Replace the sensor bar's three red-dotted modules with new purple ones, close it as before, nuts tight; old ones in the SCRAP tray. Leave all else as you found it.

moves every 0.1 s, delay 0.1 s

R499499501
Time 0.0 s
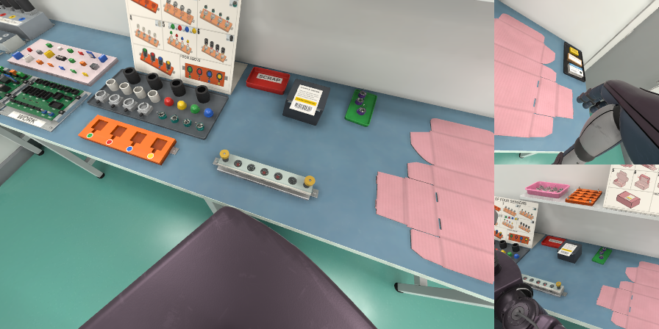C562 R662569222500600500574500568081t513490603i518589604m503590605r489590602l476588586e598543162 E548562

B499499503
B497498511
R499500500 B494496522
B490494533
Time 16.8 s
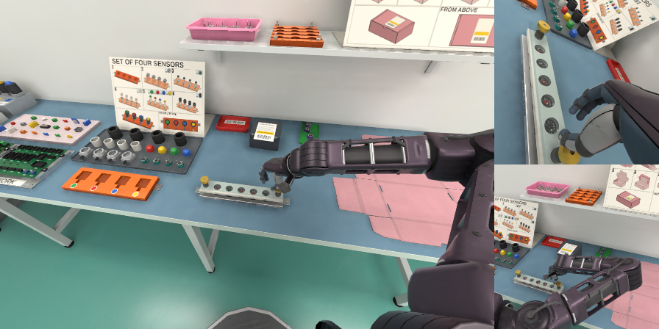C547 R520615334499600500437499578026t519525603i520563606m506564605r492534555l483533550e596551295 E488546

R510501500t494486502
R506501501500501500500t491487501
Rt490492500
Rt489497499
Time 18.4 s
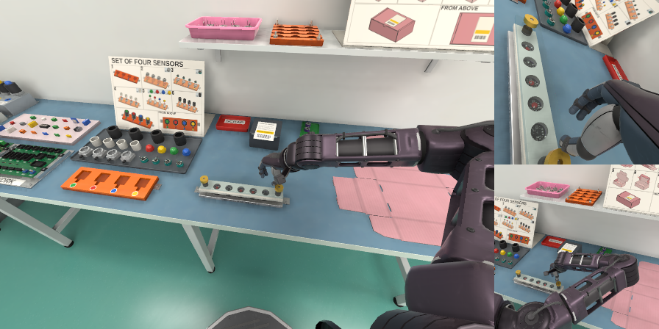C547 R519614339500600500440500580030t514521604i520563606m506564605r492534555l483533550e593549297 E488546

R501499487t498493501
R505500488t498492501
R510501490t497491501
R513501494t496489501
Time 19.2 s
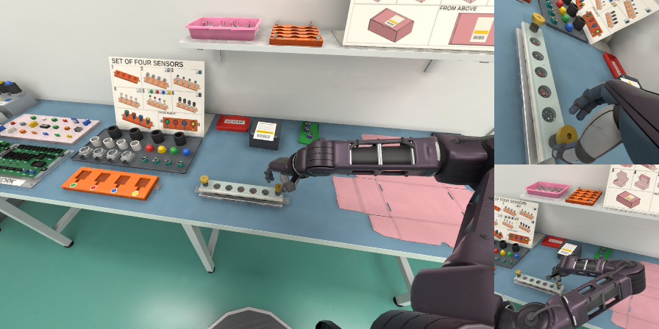C547 R524614335500600500440500580043t513508605i520563606m506564605r492534555l483533550e598551293 E488546

R494499512t497503500
R491499510t500505500
R488500506t502506500e490496510
R487500502t505508500
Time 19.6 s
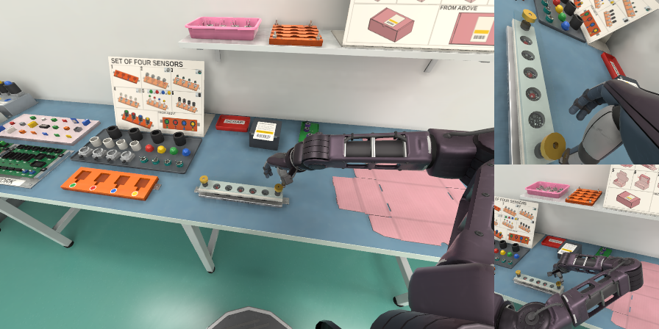C547 R522614340500600500440500580044t506507604i520563606m506564605r492534555l483533550e595550295 E488546

R487499497t507508500
R490500492t510507500
R493500487t510503501
R499500485t510499501
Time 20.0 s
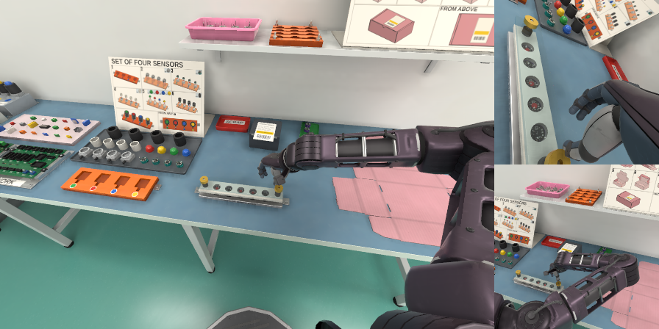C547 R518615339500600500440500580031t509520603i520563606m506564605r492534555l483533550e593550297 E488546

R505500485t507496501
R509501487t504493501
R512501492t501491501
R513501498t497490501
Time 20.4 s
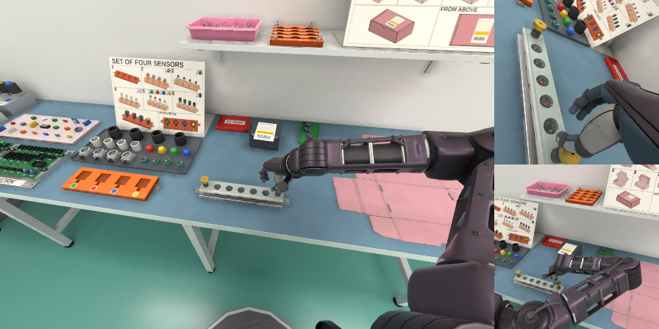C547 R520614334500600500440500580030t520521604i520563606m506564605r492534555l483533550e595550295 E488546

R512501503t494490501
R508501508t492493501
R504500512t491497500
R498500513t490503500
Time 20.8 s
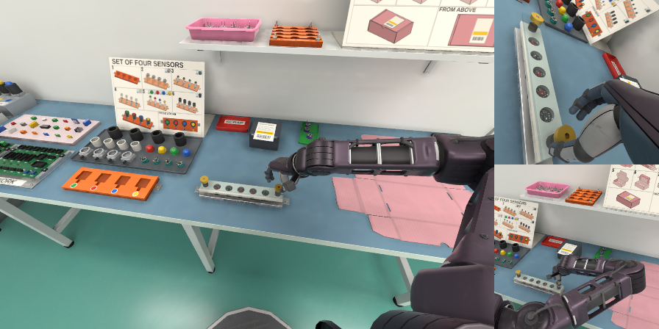C547 R524615336500600500440500580045t518506605i520563606m506564605r492534555l483533550e598551293 E488546

R493500512t492507499
R489500509t495511500
R486499504t501510500
R487499498t504508500
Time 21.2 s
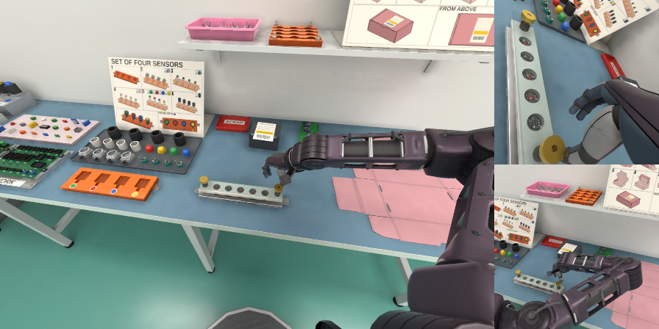C547 R521615340500600500440500580040t506511604i520563606m506564605r492534555l483533550e595550295 E488546

R490500493t506505500e495497504
R494500489t505501500
R498500486t505499500
R503500486t504495501
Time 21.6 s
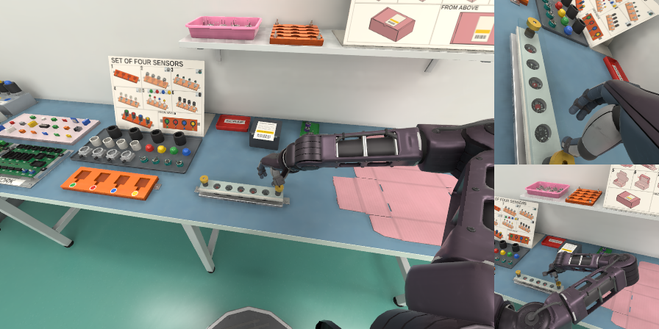C547 R518614338500600500440500580030t511521604i520563606m506564605r492534555l483533550e593549297 E488546

R508500488t502493501
R511500492t499492501
R513500497t497493501
R513500498t494495500
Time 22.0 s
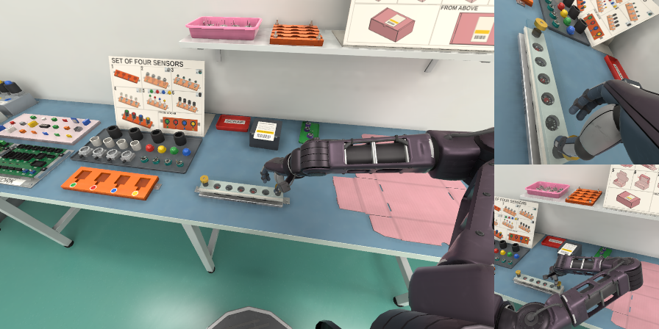C547 R521614334500600500440500580036t518515605i520563606m506564605r492534555l483533550e596549295 E488546

R511500494t494499500
R507500492t495501500
R503500494t499502500
hold
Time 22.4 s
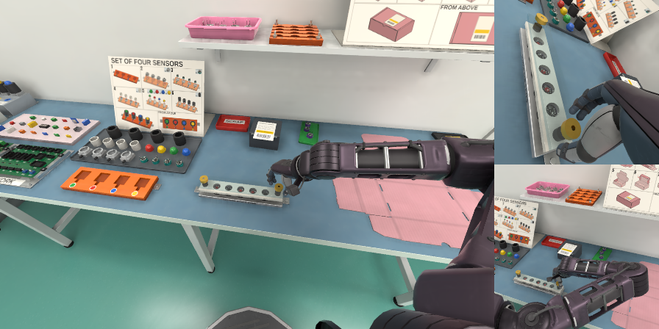C547 R525614332500600500440500580039t511512605i520563606m506564605r492534555l483533550e599550291 E488546

Rt501502500
hold
Rt501506500i499494500m500495500
hold
Rt501506500i500494500m500495500
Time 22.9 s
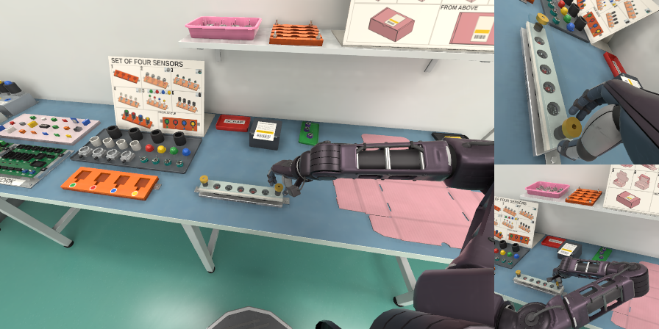C547 R525614332500600500440500580032t512516605i520561606m506561605r492534555l483533550e600550290 E488546

Rt500505500i500494500m500495500
Rt500505500i500494500m500495500
Rt500505500i500493500m500495500
Rt500500499i500498500
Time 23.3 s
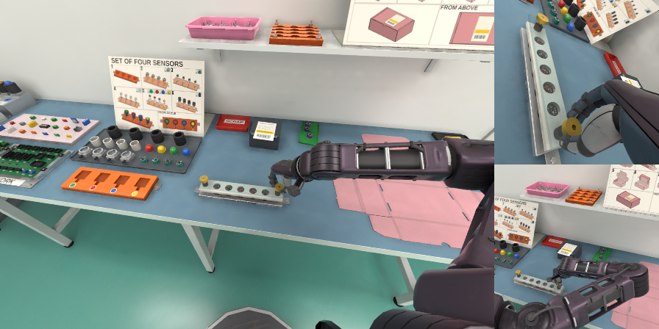C547 R525614332500600500440500580021t513522605i520554606m506556606r492534555l483533550e600550290 E488546

Rt500505499i499497499m500498499
Rt501510497i499495498m499496498r500500498l500500498
Rt501514496i499493497m499495497
R499499499r500500497l500500498
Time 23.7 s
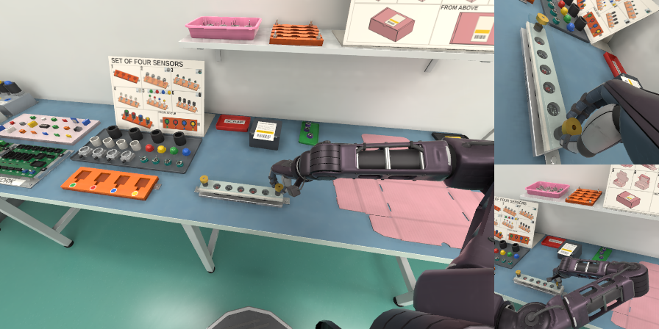C547 R525614332500600500440500580019t513523604i520553606m505555605r492534554l482533549e600550290 E488546

R499494499i499493498m500494498l500500498
R500487500t500512497r500500498
R504483501r500500498l500500498
R509483503
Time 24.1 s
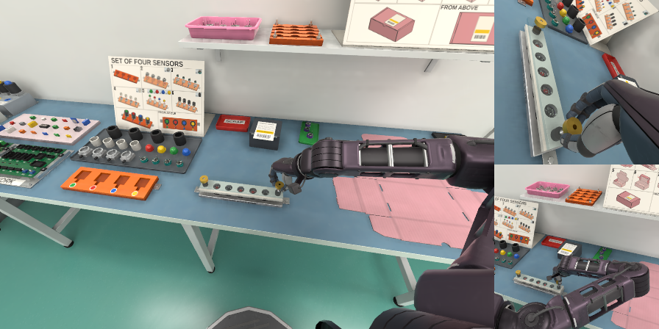C547 R525611332500600500440500580018t513524604i520553605m505555605r492534552l482533546e600550290 E488546

R520492507r500500498l500501498
R528505511
R529524511r500500498l500501498e511508486
R524537509e505509494
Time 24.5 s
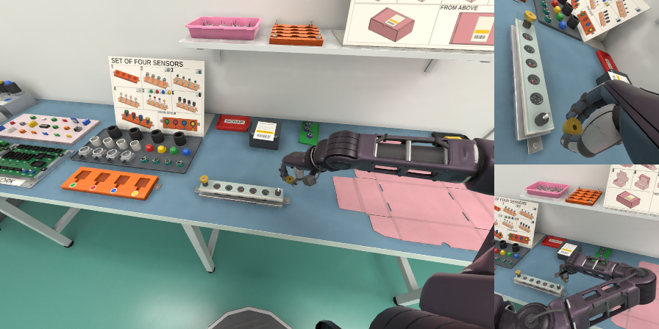C547 R534610335500600500440500580018t512523604i520552605m505555605r492534549l482534544e604550285 E488546

R514540505
R506535502r499501499l500501499
R501526499
R499517499
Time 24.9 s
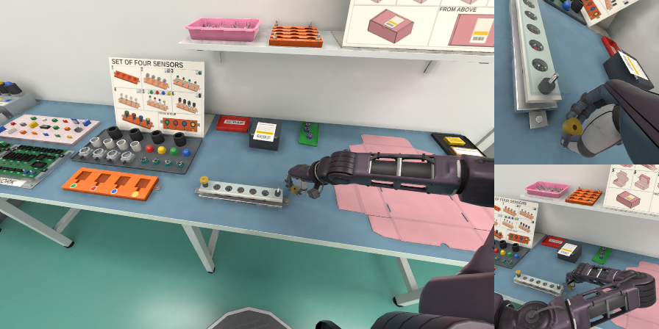C547 R539626337500600500440500580018t512523604i520552605m505555605r492534548l482535543e605554284 E488546

R499508499
Rt501512497r500501499
hold
hold
R499500500t501506499i499497499m500497499
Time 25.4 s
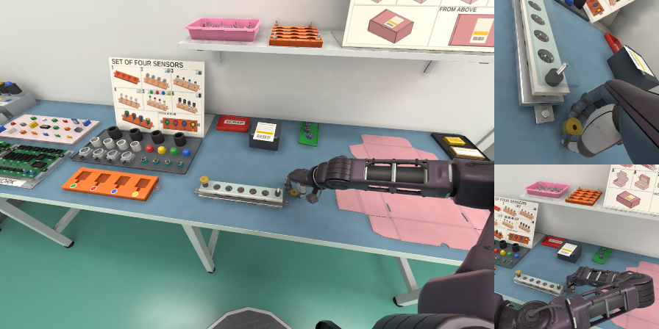C547 R539629337500600500440500580018t513523604i520552605m505555605r491536547l482535543e604556285 E488546

Rt500501500i500500501m500499500r500499500
Rt500498500i500502500m500502500
R499500499t500496500i500504500m500505500
Rt500491500i500512499m500510500r500500501l500499501
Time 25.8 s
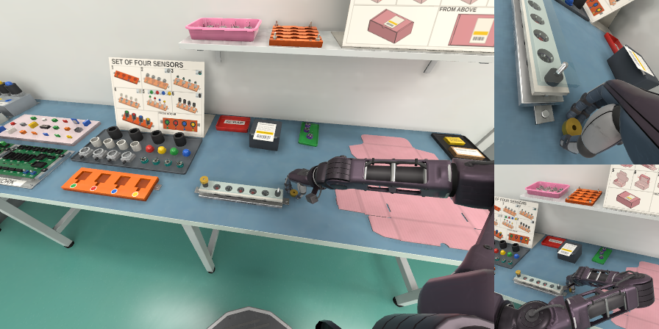C547 R539629337500600500440500580021t512521605i520554606m505556606r492535547l482535543e604556285 E488546

R499499499m500508500r500499505l501498503
R499492499t500496500i500507500m500504500r500499504l500499503
R498484500500501500500l501498503
R492471500500503500500r500500502l500499504
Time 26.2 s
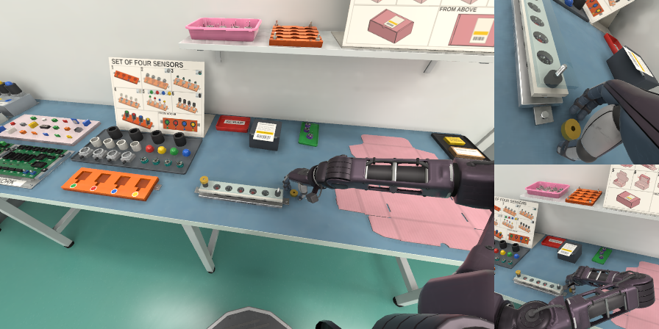C547 R539627337500600500440500580038t512514605i520565605m505564605r492534551l482534545e604556285 E488546

R484461500500506500500
R471459501500512500500r500500502l500500503e487482516
R458462502500517500500r500500502e475480530
R448469502500521499500
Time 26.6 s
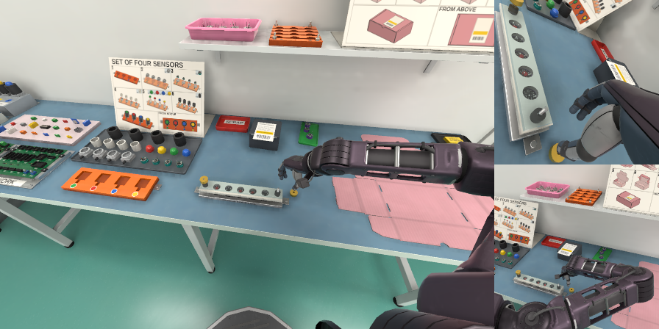C547 R531613338500600500450500587038t512514605i520565606m505564605r492534553l482533549e602551287 E488546

R443476502500523499500r500500502
R441483502500525500500e439483546
R440488503500525501500e429474540
R440492503500525500500e418468532
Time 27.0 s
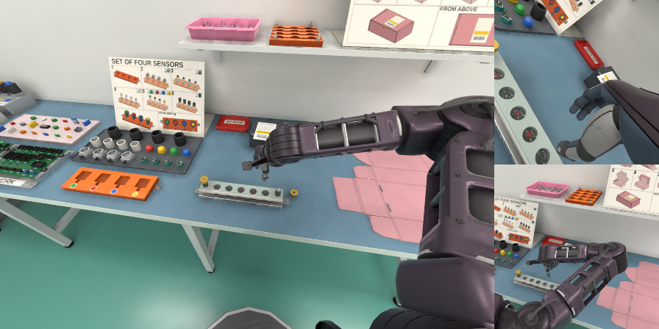C547 R509604338500600499480501598038t512514605i520565606m505564605r492534555l482533550e583544304 E488546

R439495502500525500500e410466522
R439499502500526500500e408471511
R440503501501525500500e407477500
R443510500501523500500e412487492
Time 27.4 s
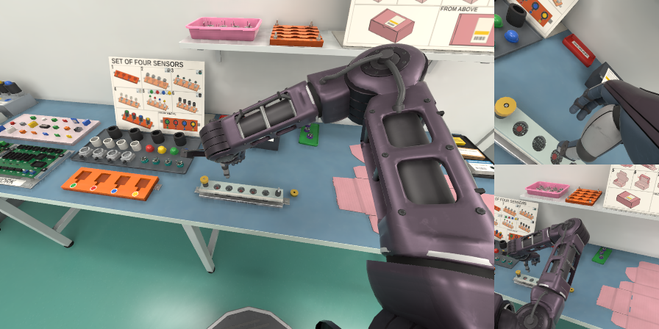C547 R485603340500600499515501599038t512514605i520565606m505564605r492534555l482533550e549531313 E488546

R451515500501520500500e425500489
R467520500500513500500
R483524500500507500500
R495522500
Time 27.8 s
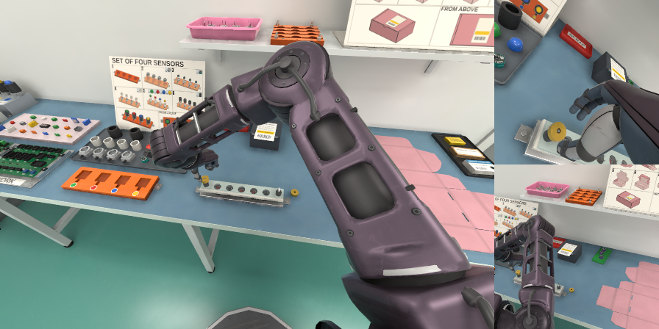C547 R469609340501600499539501592038t512514605i520565606m505564605r492534555l482533550e520530310 E488546

R499518499
R500510499
hold
hold
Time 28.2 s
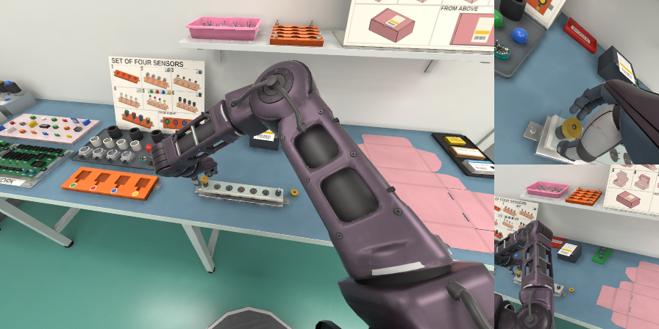C547 R468615340500600499540500592037t512514605i520565606m505564605r492534555l482533550e516536311 E488546

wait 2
Rt500505500i500494500m500495500
hold
Rt500505500i500494500m500495500
Rt500500499i500498500m500495500
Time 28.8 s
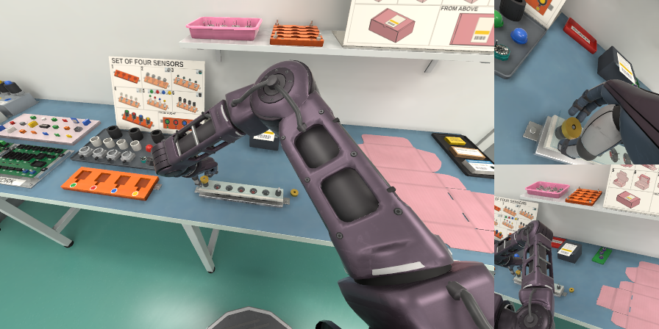C547 R468615340500600499539500592030t513517605i520561606m505560605r492534555l482533550e516536311 E488546

Rt500499500m500495500
Rm500495500
Rm500495500
Rt500502500i499496499m500499500
Rt501509498i499493498m500496498r500500499l500500499
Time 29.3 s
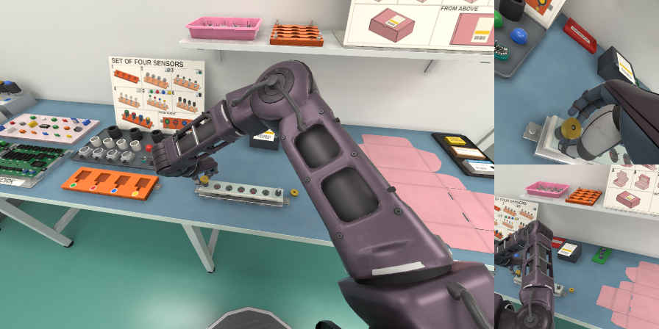C547 R468615340500600500539500592027t512517605i520560606m505554606r492534555l482533550e516536311 E488546

R499500498r500500498
Rt501509498i500495499m500495498l500500498
Ri500496500m500494498r500500498
R499499499500495500500t500508499m500493498l501501498
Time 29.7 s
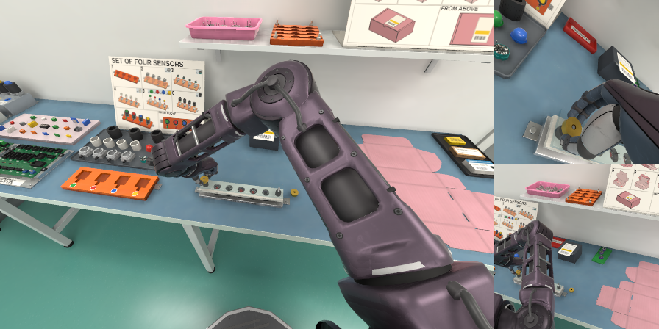C547 R468615340500600499539500592019t513522604i520554604m505554605r492533554l482533548e516536311 E488546

R499499499500487500500t500510498i499495499m500492497r500501498
R499499499500475500500t501512497i499494498m499491497l500501498
R499500498500462500500t501513496i499493498m499490496r500500498e537507511
R499500498500452501500t500515496r500500498l500500498e553521515
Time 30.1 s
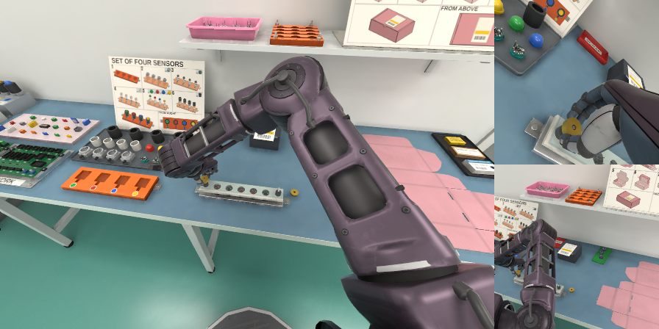C547 R468615340501600499516500599018t514523604i520553605m505553605r492534552l482534546e520535312 E488546

R500500499500447501500t500515496i499493498m500489496e557521512
R500499499500446501500t499516495i499492498r500501498
R500500498500447500500t499518495m500489496l500501499
R500500499500454500500t499519494i499491497e521493498
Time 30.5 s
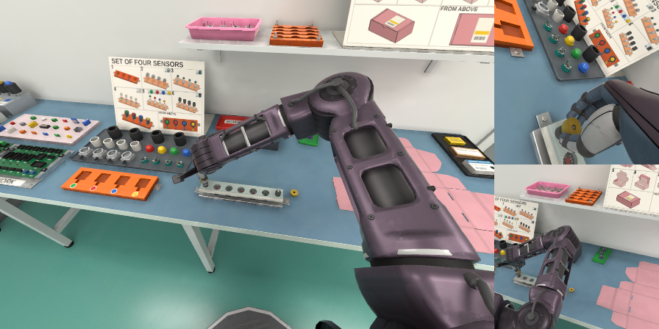C547 R468616340500600499447501585017t515523604i520552605m505553605r492535549l482534545e539541316 E488546

R500499499500466501500t499520493i498491497m500488495
R500500499500479501500t499521492i498490496m500487494e506497499
Rt499522492m500486494
Rt498519494i499491497m500488495r500501499
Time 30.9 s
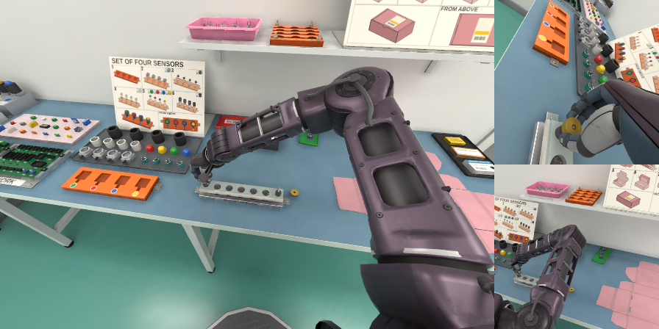C547 R468615340500600500417500555016t514524604i520552605m505553605r492535549l482535544e546539316 E488546

Rt498519493l500500499
Ri498491497
R499500500t499515495i498493498m500490496
R494500503t500505499i499498499m500497499
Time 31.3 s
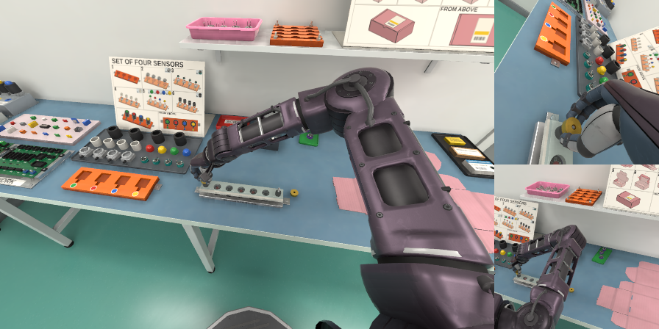C547 R468615340500600500416500555017t514523604i520552605m505553606r492536548l482535543e546540316 E488546

R490499507t500499500i500501500m500501500l500500501
R491499510500501500500t500499500i501504500m500504500
R495500513501502500500t500500499i501507500m500507500
R495500514501503500500t498500499i500510501m500511500r500498502l501499503
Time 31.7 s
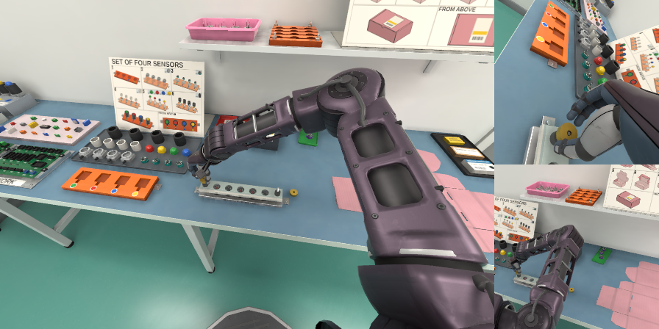C547 R466615342500600499417501556030t516512605i520554605m506554605r492536548l481535544e543540316 E488546

R492500513500504500500t496504499i500509501r500498503l500499503
R488500509500504500500t496507499r500499505l500500503
R486500505500504500500t499511499r500500504l500499503
R486499500501504500500t502511500r500500503
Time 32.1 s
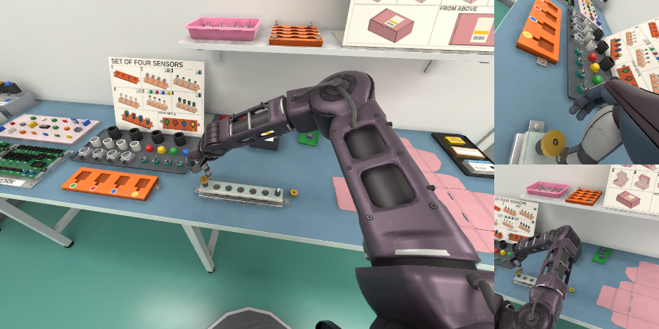C547 R463615347501600500420501560044t508507604i520563605m506564605r492534552l482534547e540541316 E488546

R487499495501504501500t506510500l501499502
R491499490500504501500t507507500r500500502
R496499487500504500500t507503500
R502499487500504500500t507499501
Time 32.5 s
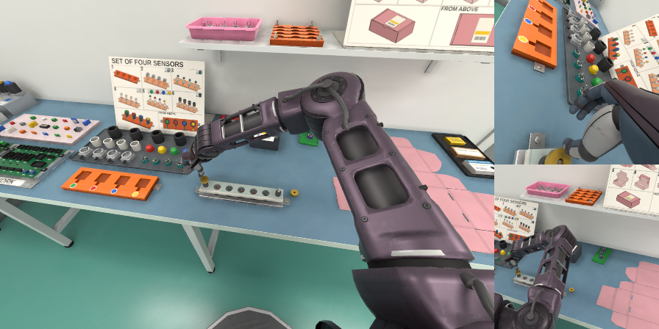C547 R460615345500600500423500564030t510521603i520564605m506564605r492534555l482533550e537541316 E488546

R506500488500504500500t506495502
R510500491500504500500t504492502
R512500494500504500500t501488502e510496499
R513500500500504500500t498487502
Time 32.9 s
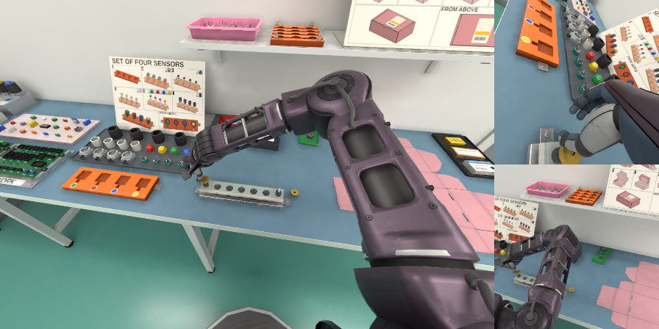C547 R462615342500600500426500568028t519523604i520564605m506564605r492534555l482533550e539541316 E488546

R513501505500504500500t494487501
R509500510500504500500t492490500
R505500513500504500500t490495499
R498500513500504500500t490500499
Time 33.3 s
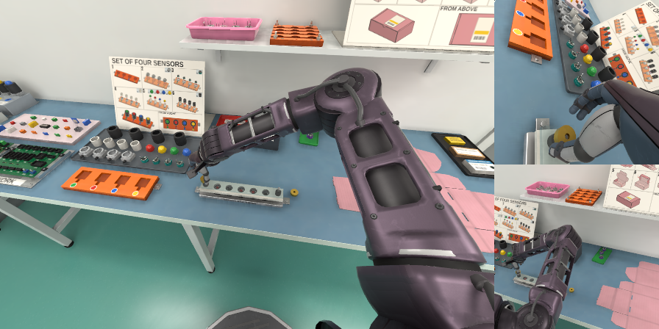C547 R466615344500600500430500572045t518506605i520564605m506564605r492534555l482533550e542540316 E488546

R493500511500504500500t492505499
R489499507500504500500t496507500
R488499503501504500500t500509500
R488499499501504500500t504510501
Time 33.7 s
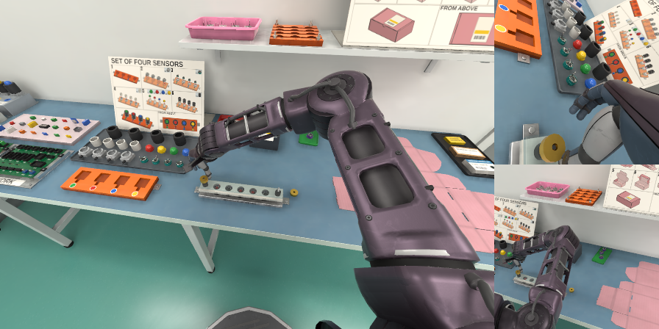C547 R464615348500600499434500575044t505507604i520564605m506564605r492534555l482533550e539541316 E488546

R489499494500504500500t506508501
R492499489500504500500t509506501e497505501
R496500486500504500500t510502501e503506501
R502500486500504500500t510497501e506504501
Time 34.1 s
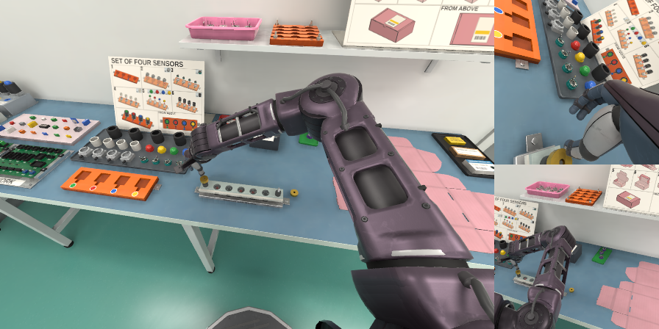C547 R461615346500600500438500579030t508521604i520564605m506564605r492534555l482533550e536542316 E488546

R507501487500504500500t508493501
R511501490500504500500t504490501
R513501494500504500500t500488501
R513500501500504500500t496487501
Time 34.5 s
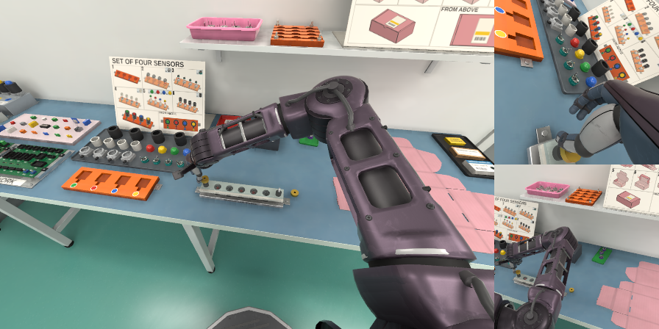C547 R464615342500600500443500582031t520521604i520564605m506564605r492534555l482533550e539543316 E488546

R512500506500504500500t494490500
R508500510500504499500t491494500
R504500513501504499500t490499500
R498500513501504500500t491504500
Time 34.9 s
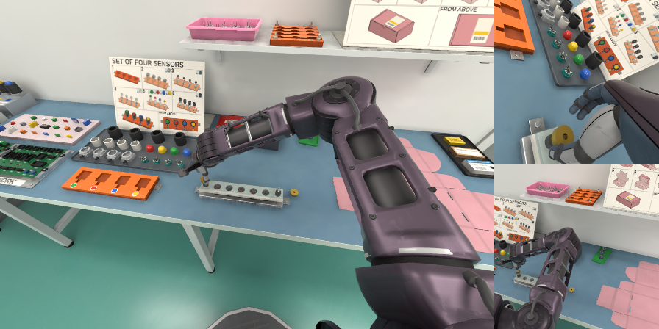C547 R467615345500600499447501585047t517504604i520564605m506564605r492534555l482533550e541543317 E488546

R494500512500504500500t493508500
R490499508500504500500t497511500
R488499503500504500500t501512500
R488499498501504500500t505512500
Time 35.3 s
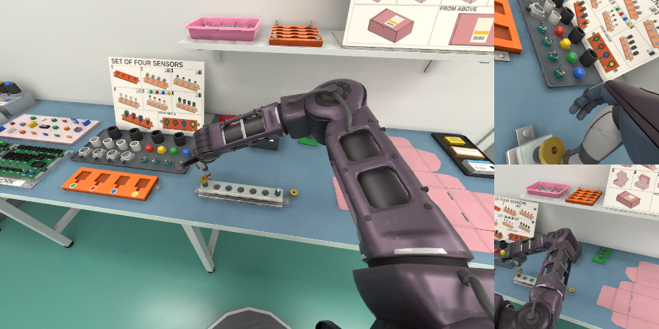C547 R465615349500600499452501588044t504507604i520564605m506564605r492534555l482533550e538544316 E488546

R489499493501504500500t508509500
R492499488500503500500t510505500e493497499
R497500485500504500500t510500501e496496499
R503500485500504500500t508495501e501495499
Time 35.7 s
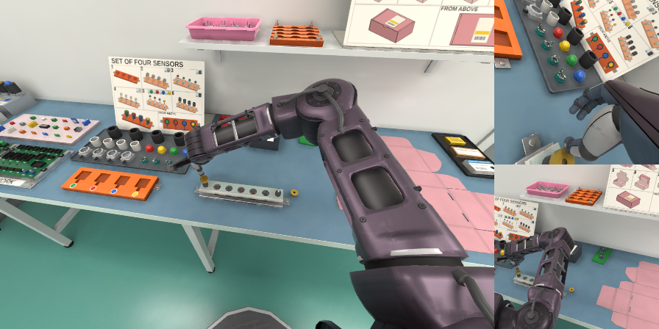C547 R462615347500600500456500590028t510523603i520564605m506564605r492534555l482533550e535544316 E488546

R507501487500504500500t506491502
R511501491500504500500t502488502
R513501495500504500500t498486502
R510501498t495487501
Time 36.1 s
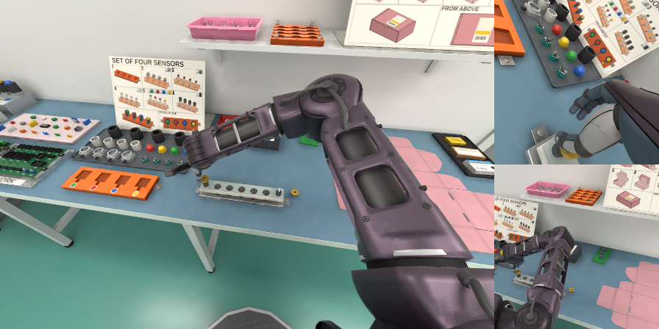C547 R465614343500600500461500592032t521520604i520564605m506564605r492534555l482533550e536542316 E488546

Rt492491500
Rt491495500
Rt492500500
Rt494502500
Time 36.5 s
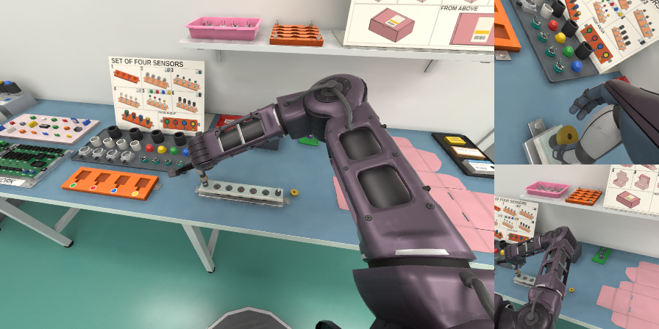C547 R467615343500600500463500593044t514508605i520564605m506564605r492534555l482533550e537542316 E488546

R501499500t497504500
R504499504t499505500
R505499508t500505500
R503499512t501506500
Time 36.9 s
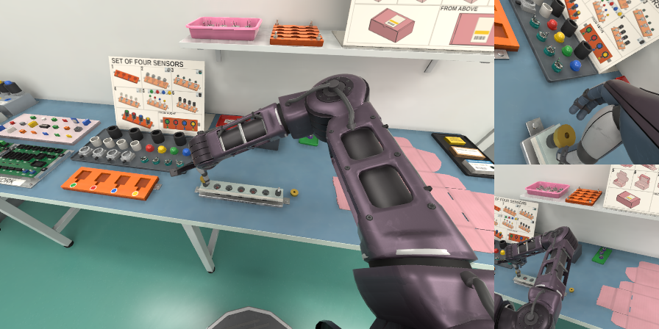C547 R468614344500600500463500593043t510509605i520564605m506564605r492534555l482533550e538542316 E488546

R498500512t502507500
R492500511t503508499
R488499507t504509499
R486499503t505508499
